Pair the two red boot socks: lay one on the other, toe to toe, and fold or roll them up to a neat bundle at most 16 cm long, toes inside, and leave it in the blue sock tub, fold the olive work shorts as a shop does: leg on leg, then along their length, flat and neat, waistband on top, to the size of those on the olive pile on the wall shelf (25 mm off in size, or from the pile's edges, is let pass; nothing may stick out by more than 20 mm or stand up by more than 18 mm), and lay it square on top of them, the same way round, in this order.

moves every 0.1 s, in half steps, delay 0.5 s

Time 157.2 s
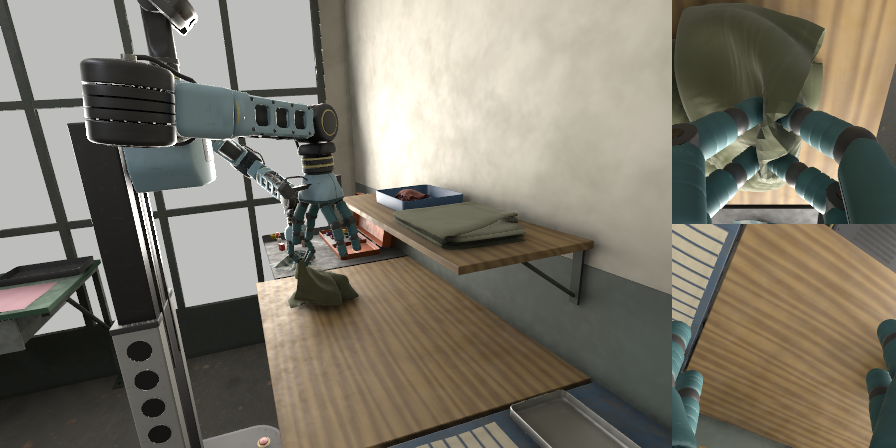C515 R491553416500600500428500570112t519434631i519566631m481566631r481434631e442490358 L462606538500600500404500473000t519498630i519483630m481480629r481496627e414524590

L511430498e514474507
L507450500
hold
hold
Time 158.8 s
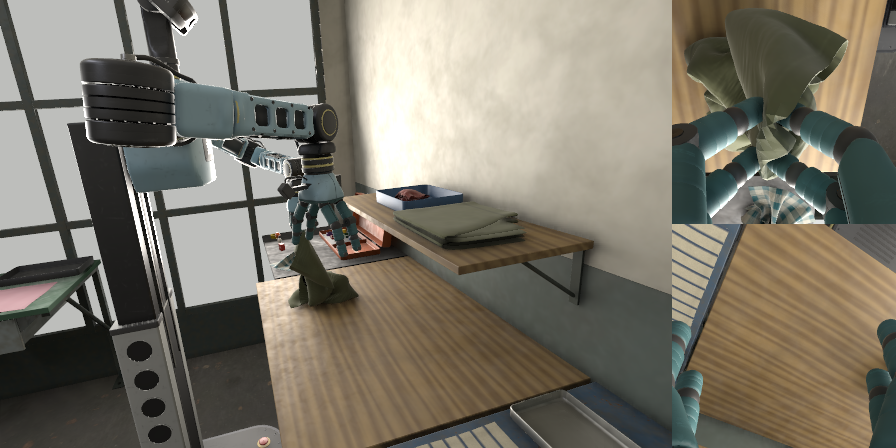C515 R491553416500600500428500570112t519434631i519566631m481566631r481434631e442490358 L466583537499600500404499473000t519498630i519483630m481480629r481496627e416516594

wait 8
R498506501506494498500 L501476502497500499500
R499512503511488498500 L505454504494500499500
R501516502516482495500 L509434506492500498500
R502518503516480495500 L510430505492500498500
R502518503518480495500 L510428505491500497500
R502518503518480495500 L510428505491500497500
R502518503518480495500 L510430505491500497500
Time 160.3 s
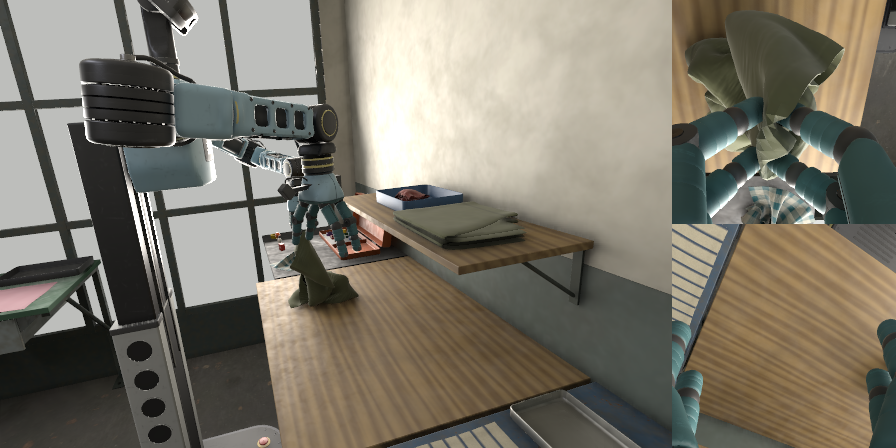C515 R491553416501600501427500569112t519434631i519566631m481566631r481434631e442490358 L467582537500600499404499473000t519498630i519483630m481480629r481496627e416516594

R502518503518480495500 L510430505492500498500
R502520503518480495500 L510430505492500498500
R502520503517480494500 L512428507492500498500
R502518503517480494500 L510428505492500498500
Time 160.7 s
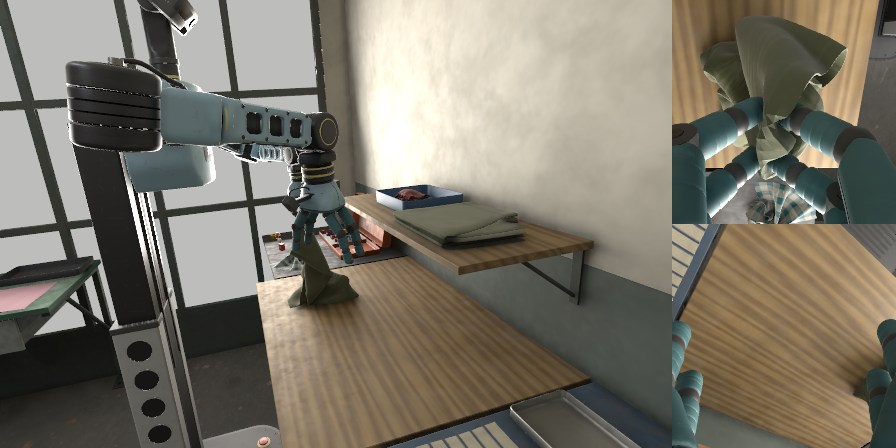C515 R492556416502599511420495560112t519434631i519566631m481566631r481434631e438490357 L468571538501600494404499473000t519498630i519483630m481480629r481496627e415512596

R502518503517480494500 L510428505491500497500
R502518503517480496500 L508430502491500497500
R501520502517480496500 L508430497492500495500e504472507
R502518503517480496500 L505430490492500495500e509476503
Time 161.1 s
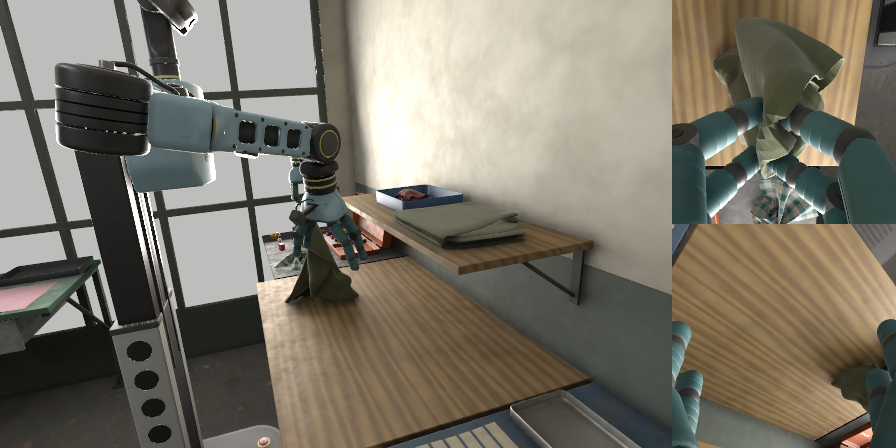C515 R493560417502598521414491550112t519434631i519566631m481566631r481434631e435491356 L471559539503599489404500473000t519498630i519483630m481480629r481496627e415508598

R502518503518480495500 L505430482491500494500e513480499
R504518502518480495500 L504432476490500492500e512482500
R504518502518480495500 L503432475490500492500
R502520503517482494500 L501432476490500492500
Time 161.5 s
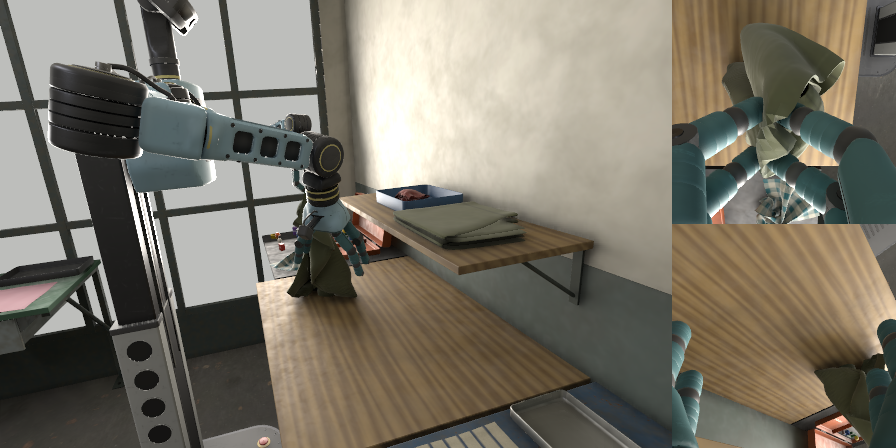C515 R494563418502595531408490538112t519434631i519566631m481566631r481434631e433491356 L473547539504599484404500473000t519498630i519483630m481480629r481496627e414505599

R502518503517480494500 L501432476490500492500
R502520503517480494500 L502432477490500492500
R504518502518480495500 L502432477490498492500
R504518502517480496500 L502432477490498492500
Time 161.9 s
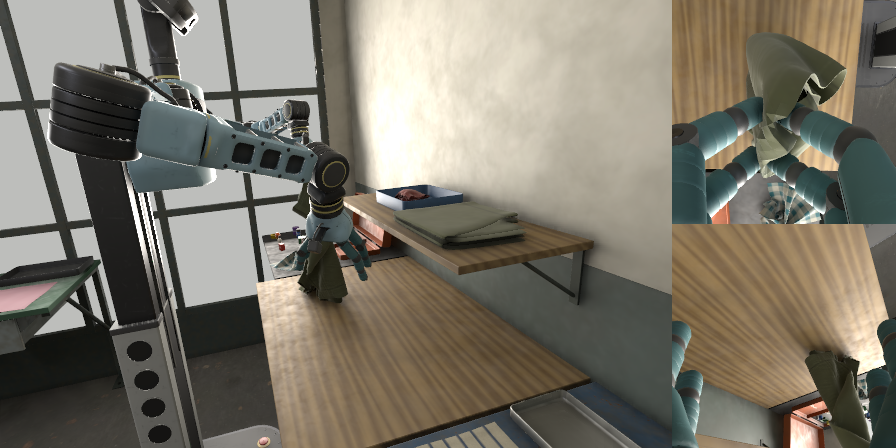C515 R494566419500591541404488526112t519434631i519566631m481566631r481434631e434491356 L474536536508597479404502473000t519498630i519483630m481480629r481496627e416501599

R502518503517480496500 L504432476490500492500
R502520503517480494500 L503432475490500492500
R502520503518482495500 L503432475490500492500
R503520505518482495500 L501432476490500492500
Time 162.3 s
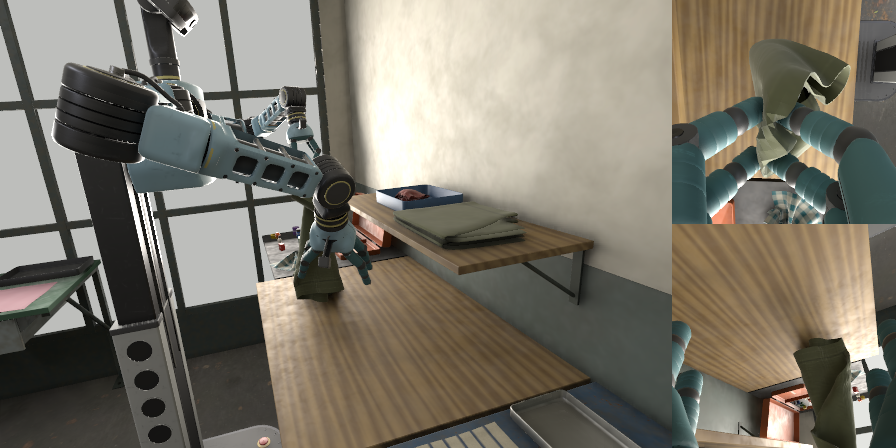C515 R495569419498587549402489514112t519434631i519566631m481566631r481434631e435492356 L475525532512596474404505473000t519498630i519483630m481480629r481496627e418498599

R503518505517480496500 L502432477490500492500
R503518505517480494500 L502432477490500492500
R503518505517480494500 L502432477490500492500
R502520503517480494500 L501432476492500491500
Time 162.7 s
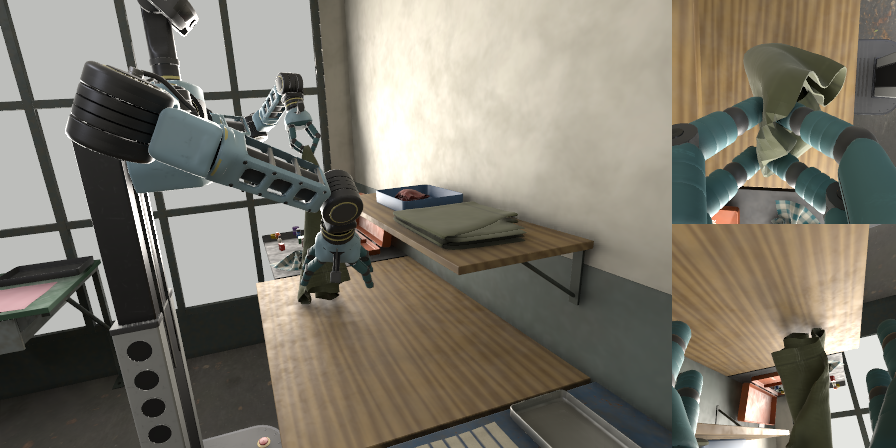C515 R496573420493582557400491501112t519434631i519566631m481566631r481434631e439492357 L476514528517594469404508472000t519498630i519483630m481480629r481496627e421495598

R504518502517480496500 L501432476492500491500
R502518503517480496500 L501432476490500492500
R503518505517482496500 L500436478490498492500
R502512503511488495500 L500452486
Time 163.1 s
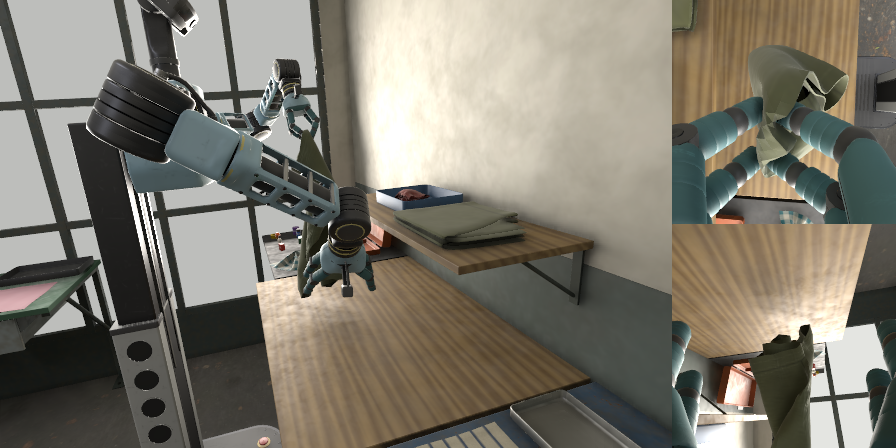C515 R497576421488576564401494489112t519434631i519566631m481566631r481434631e444492359 L477503523521591464405510471000t519498630i519483630m481480629r481496627e425492596

hold
hold
R497498502
R497498502500500500500
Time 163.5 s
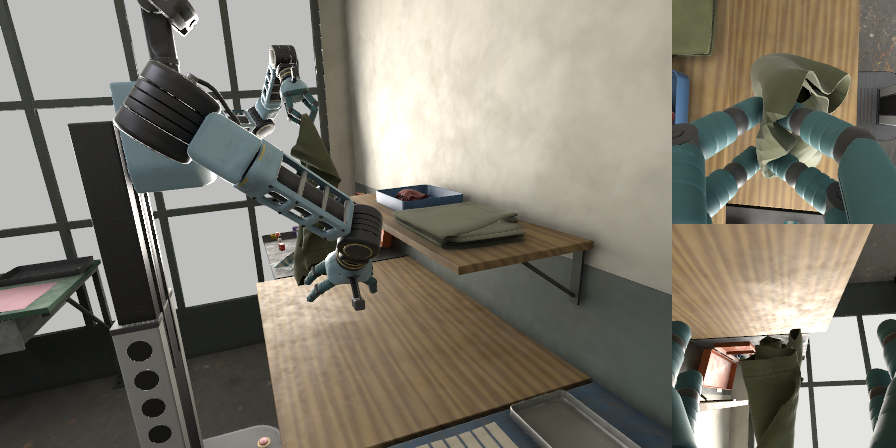C515 R498579421482569570403498477112t519434631i519566631m481566631r481434631e451493361 L478492519525588460405513471000t519498630i519483630m481480629r481496627e429488594

hold
hold
hold
L496498500
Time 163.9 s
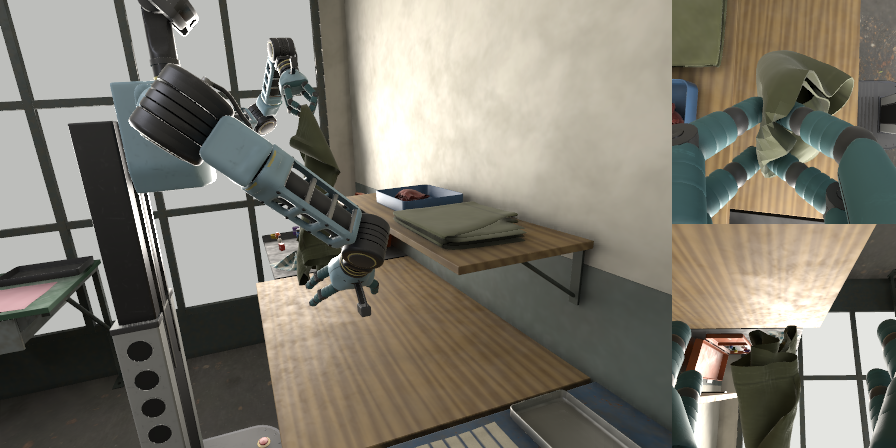C515 R498580421480567572404500473112t519434631i519566631m481566631r481434631e454493363 L478488518526587458406514470000t519498630i519483630m481480629r481496627e431486592

hold
hold
hold
hold
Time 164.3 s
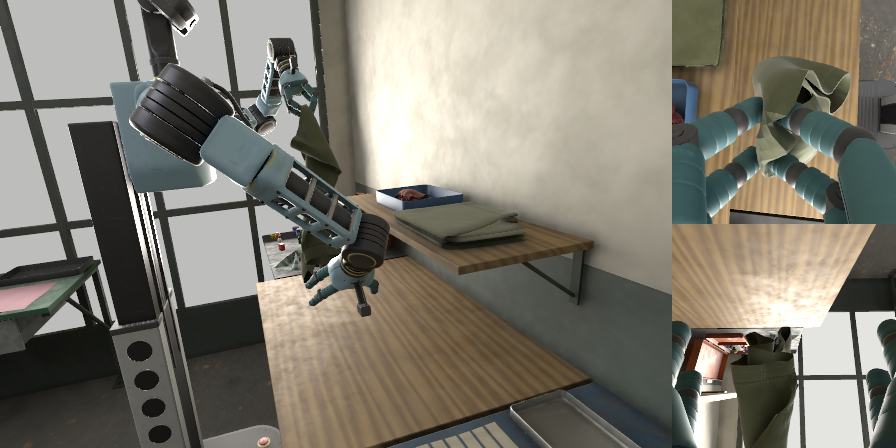C515 R498580422480567572404500473112t519434631i519566631m481566631r481434631e454493363 L478488518526587458406514470000t519498630i519483630m481480629r481496627e431486592

hold
hold
hold
hold
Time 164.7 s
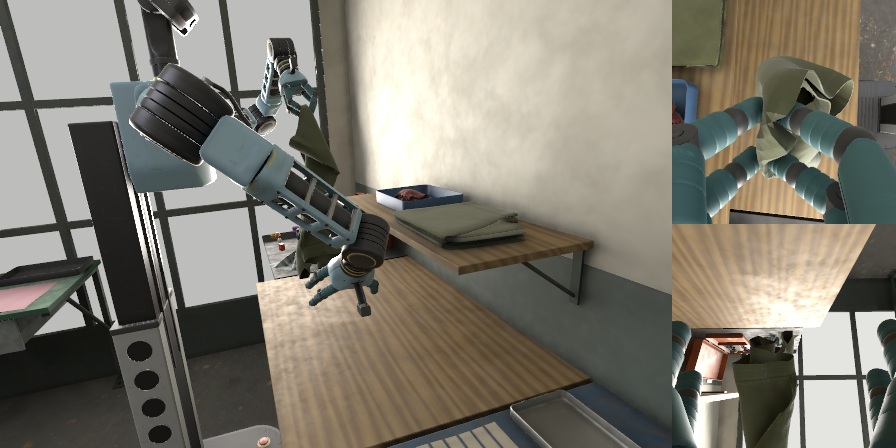C515 R498580422480567572404500473112t519434631i519566631m481566631r481434631e454493363 L478488517526587458406514470000t519498630i519483630m481480629r481496627e431486592

hold
hold
hold
hold
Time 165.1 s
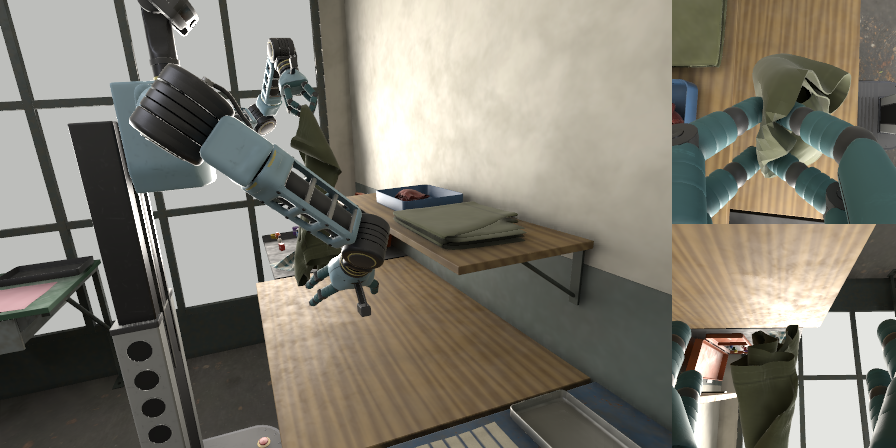C515 R498580422480567572404500473112t519434631i519566631m481566631r481434631e454493363 L478488517526587458406514470000t519498630i519483630m481480629r481496627e431486592

hold
hold
hold
hold
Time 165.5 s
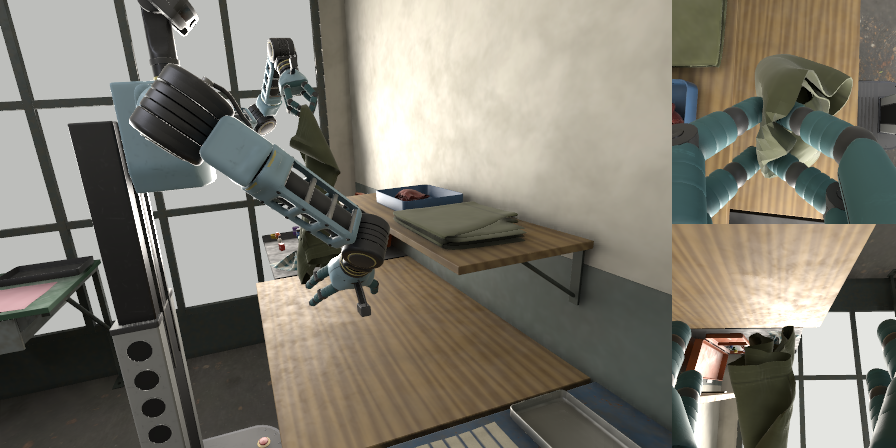C515 R498580422480567572404500473112t519434631i519566631m481566631r481434631e454493363 L478488517526587458406514470000t519498630i519483630m481480629r481496627e431486592

hold
hold
hold
hold
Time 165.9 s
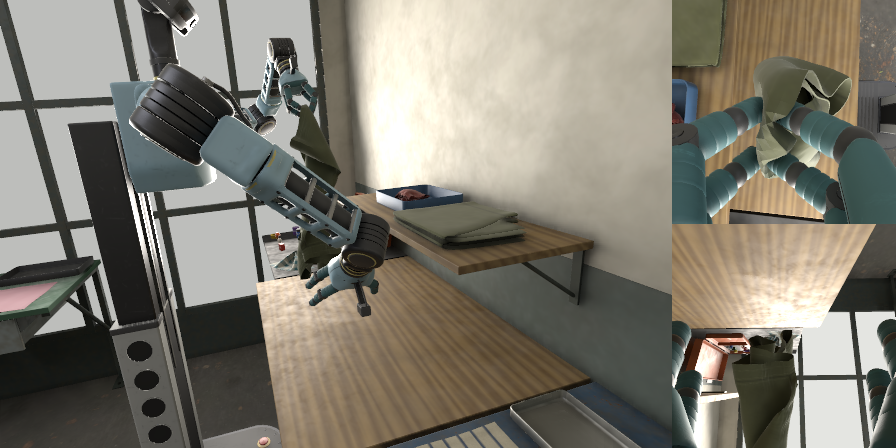C515 R498580422480567572404500473112t519434631i519566631m481566631r481434631e454493363 L478488518526587458406514470000t519498630i519483630m481480629r481496627e431486592

hold
hold
hold
hold
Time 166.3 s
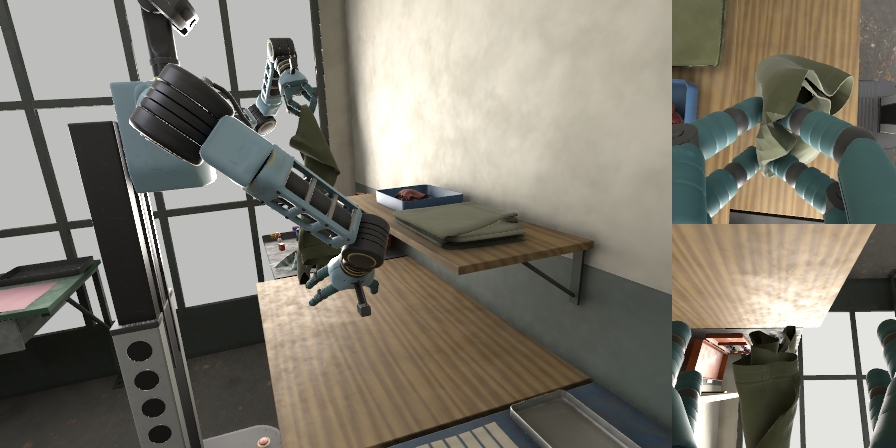C515 R498580422480567572404500473112t519434631i519566631m481566631r481434631e454493363 L478488517526587458406514470000t519498630i519483630m481480629r481496627e431486592

hold
hold
hold
hold
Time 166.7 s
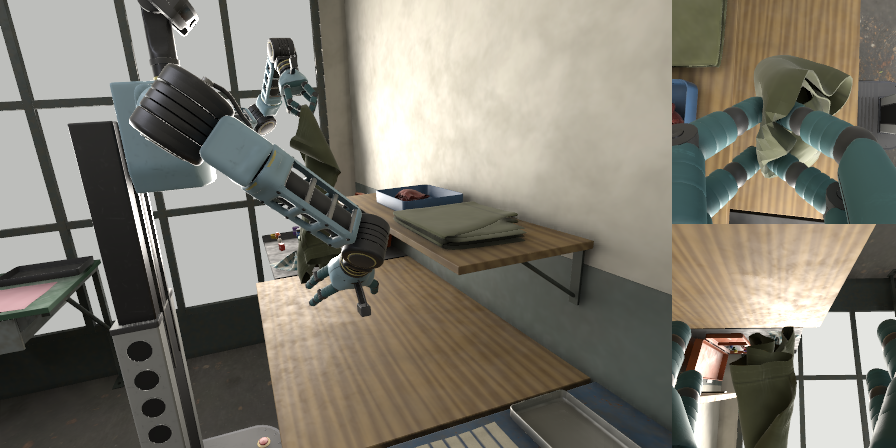C515 R498580422480567572404500473112t519434631i519566631m481566631r481434631e454493363 L478488517526587458406514470000t519498630i519483630m481480629r481496627e431486592

hold
hold
hold
hold
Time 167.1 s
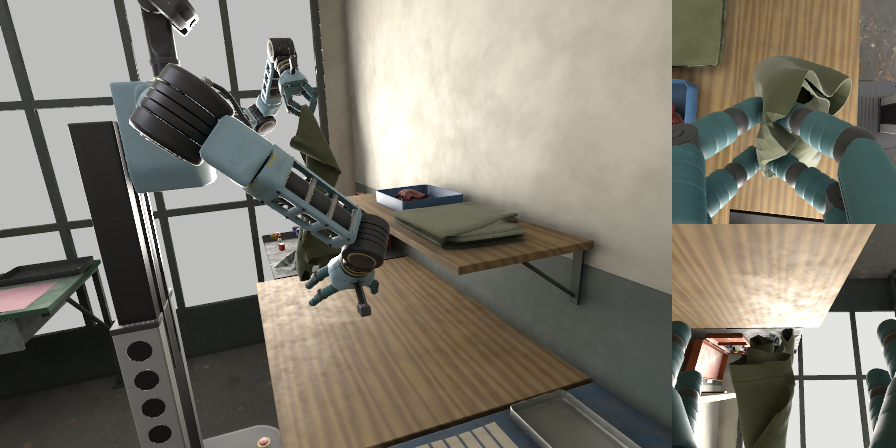C515 R498580422480567572404500473112t519434631i519566631m481566631r481434631e454493363 L478488517526587458406514470000t519498630i519483630m481480629r481496627e431486592

hold
hold
hold
hold
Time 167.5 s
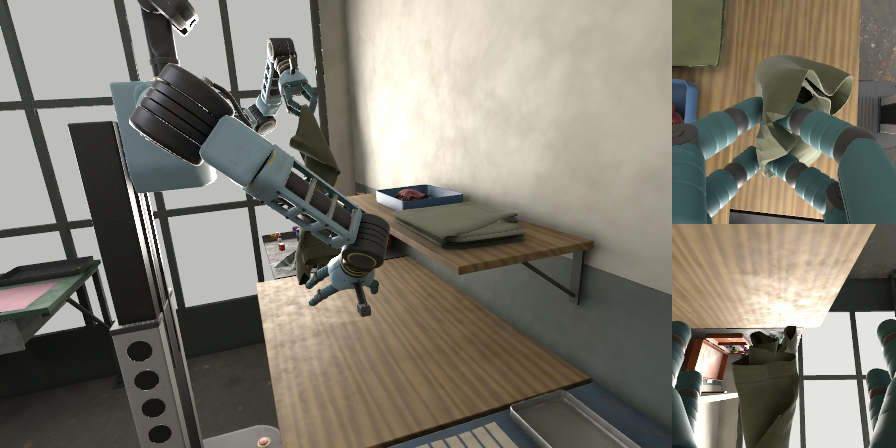C515 R498580422480567572404500473112t519434631i519566631m481566631r481434631e454493363 L478488517526587458406514470000t519498630i519483630m481480629r481496627e431486592

hold
hold
hold
hold
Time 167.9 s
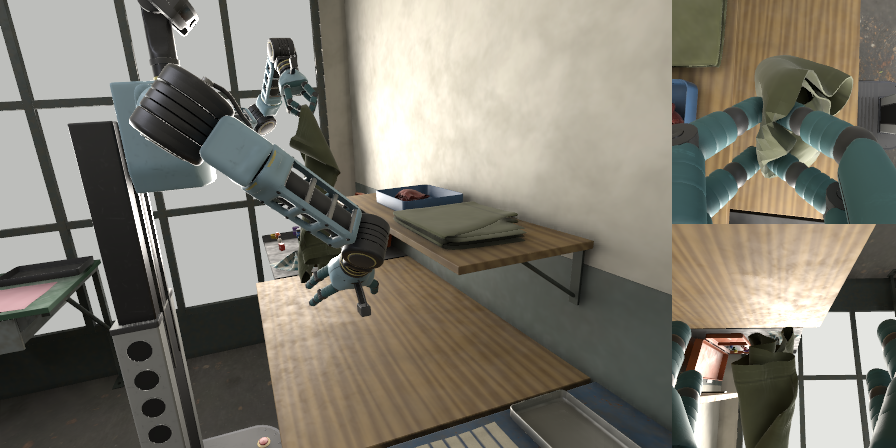C515 R498580422480567572404500473112t519434631i519566631m481566631r481434631e454493363 L478488517526587458406514470000t519498630i519483630m481480629r481496627e431486592

hold
hold
hold
hold
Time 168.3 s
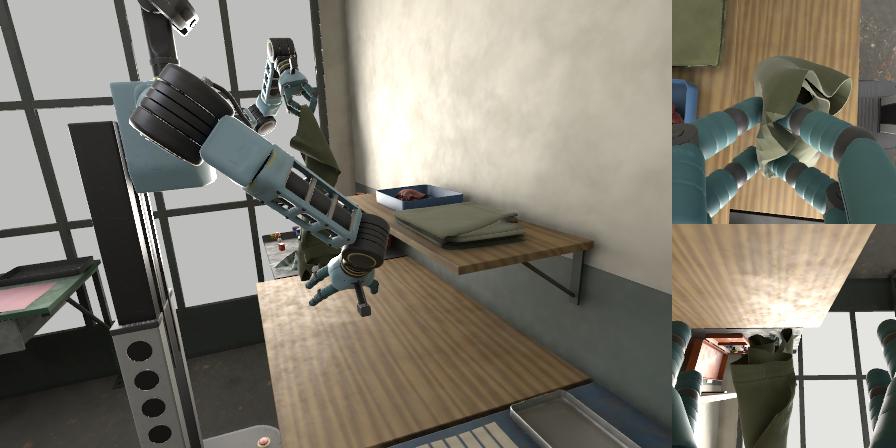C515 R498580422480567572404500473112t519434631i519566631m481566631r481434631e454493363 L478488517526587458406514470000t519498630i519483630m481480629r481496627e431486592

R497498502501502502500t500501500i500499500m500499500r500501500
R499500506500508512500t500512500i500488500m500488500r500512500 L495496503499496498500
R499502510502516522500 L495494503499492498500
R500502514501522531500t500510500i500489500r500511500 L494492506498488497500
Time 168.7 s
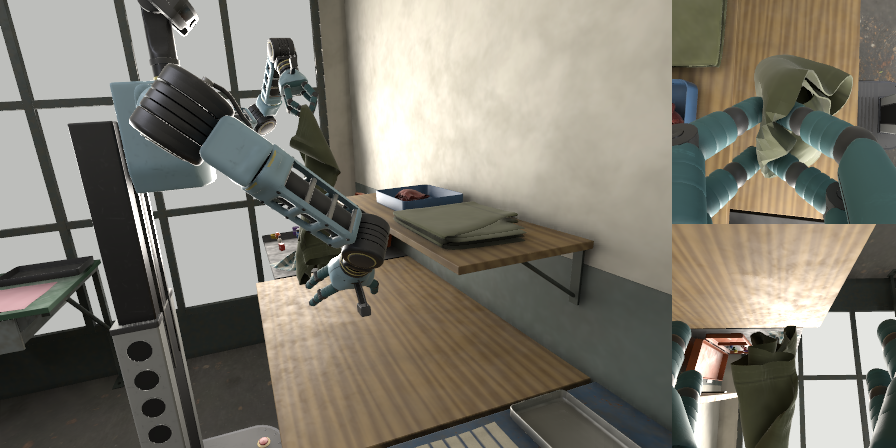C515 R498580422480567572404500473112t519434631i519566631m481566631r481434631e454493363 L478488517526587458406514470000t519498630i519483630m481480629r481496627e431486592

R501502516503524534500t500502501i500496501m500496501r500504501 L496490505498486497500
R500502514501524535500t500511501i500483501m500483501r500517501 L495490503498486497500
R500502514503526534500t500503500i500497500m500497500r500504500 L493490504498486497500
R500502514501526535500t500511500i500484500m500485500r500516500 L493490504498486497500
